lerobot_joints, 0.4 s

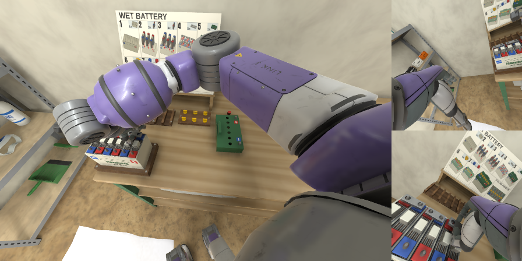R joints 104 8 -101 100 55 -104 130, 459 27 978, 0 0 -100, 80 -60 0, 7, tips 17 31 107, 18 62 108, 6 45 63, -10 42 56. L joints 3 54 49 134 69 -98 15, 331 398 1095, 0 0 -100, -100 0 0, 96, tips 15 12 123, 21 -106 124, 4 -106 125, -13 -107 122. Torso joints 487. Base. Head -27 53. Camera 122 -34 1370, 53 -28 -80, -46 -89 0
{"right_j1.pos": 104.1, "right_j2.pos": 7.6, "right_j3.pos": -100.7, "right_j4.pos": 100.2, "right_j5.pos": 55.4, "right_j6.pos": -104.2, "right_j7.pos": 129.7, "right_grip.pos": 7, "right_thumb_x.pos": 17.3, "right_thumb_y.pos": 31.2, "right_thumb_z.pos": 106.6, "right_index_x.pos": 17.9, "right_index_y.pos": 61.8, "right_index_z.pos": 108.1, "right_middle_x.pos": 6.5, "right_middle_y.pos": 44.9, "right_middle_z.pos": 62.6, "right_ring_x.pos": -9.9, "right_ring_y.pos": 42.3, "right_ring_z.pos": 55.9, "left_j1.pos": 3.3, "left_j2.pos": 54.2, "left_j3.pos": 49.1, "left_j4.pos": 134.1, "left_j5.pos": 68.9, "left_j6.pos": -98.3, "left_j7.pos": 14.5, "left_grip.pos": 100, "left_thumb_x.pos": 15.1, "left_thumb_y.pos": 12.0, "left_thumb_z.pos": 123.1, "left_index_x.pos": 21.1, "left_index_y.pos": -105.7, "left_index_z.pos": 124.2, "left_middle_x.pos": 4.0, "left_middle_y.pos": -106.2, "left_middle_z.pos": 125.3, "left_ring_x.pos": -12.5, "left_ring_y.pos": -106.9, "left_ring_z.pos": 121.5, "t1.pos": 486.8, "forward.pos": 0.0, "left.pos": 0.0, "turn_left.pos": 0.0, "pan.pos": -27.5, "tilt.pos": 53.4}

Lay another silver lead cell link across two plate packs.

{"right_j1.pos": 104.1, "right_j2.pos": 7.6, "right_j3.pos": -100.7, "right_j4.pos": 100.2, "right_j5.pos": 55.4, "right_j6.pos": -104.2, "right_j7.pos": 129.7, "right_grip.pos": 16, "right_thumb_x.pos": 17.2, "right_thumb_y.pos": 24.7, "right_thumb_z.pos": 108.4, "right_index_x.pos": 17.0, "right_index_y.pos": 68.1, "right_index_z.pos": 108.0, "right_middle_x.pos": 6.5, "right_middle_y.pos": 43.4, "right_middle_z.pos": 68.1, "right_ring_x.pos": -9.9, "right_ring_y.pos": 41.0, "right_ring_z.pos": 59.9, "left_j1.pos": 3.3, "left_j2.pos": 54.2, "left_j3.pos": 49.1, "left_j4.pos": 134.1, "left_j5.pos": 68.9, "left_j6.pos": -98.3, "left_j7.pos": 14.5, "left_grip.pos": 100, "left_thumb_x.pos": 15.0, "left_thumb_y.pos": 12.0, "left_thumb_z.pos": 123.1, "left_index_x.pos": 21.1, "left_index_y.pos": -105.6, "left_index_z.pos": 124.2, "left_middle_x.pos": 4.0, "left_middle_y.pos": -106.2, "left_middle_z.pos": 125.3, "left_ring_x.pos": -12.6, "left_ring_y.pos": -106.9, "left_ring_z.pos": 121.5, "t1.pos": 486.8, "forward.pos": 0.1, "left.pos": 0.1, "turn_left.pos": 0.0, "pan.pos": -27.4, "tilt.pos": 53.3}
